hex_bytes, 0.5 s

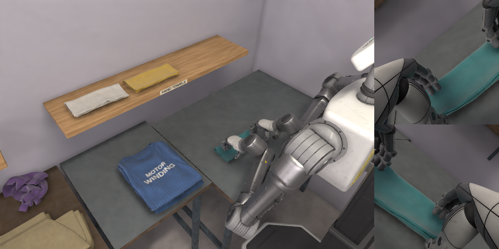R 375 1086 1089, -10 99 11, -66 -15 74, 47, tips 13 19 134, 25 83 135, 7 82 135, -12 83 131. L 231 1087 986, -8 99 13, 53 15 -83, 47, tips 13 -19 134, 25 -83 135, 7 -83 135, -11 -83 132. Base. Camera 1139, 0 67 74, 100 0 0

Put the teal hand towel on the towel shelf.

8087EA9487A48087FE8B380080080080080080080080080080080080080F85393D87F80A83A8C1800800800800800800800800800800800800800800800
